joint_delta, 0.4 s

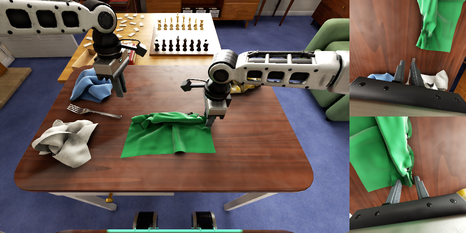R joints 78 33 -98 100 77 -77 -21, 423 -114 817, 0 0 -100, 100 0 0, 34. L joints 97 33 -111 83 105 -79 -53, 478 172 891, -15 0 -99, -97 17 14, 16. Torso joints 398. Base. Head 0 54. Camera 113 0 1261, 58 0 -81, 0 -100 0

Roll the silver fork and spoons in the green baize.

R504502503504504495500500 L498489507489506496500524 B500500500 E501501
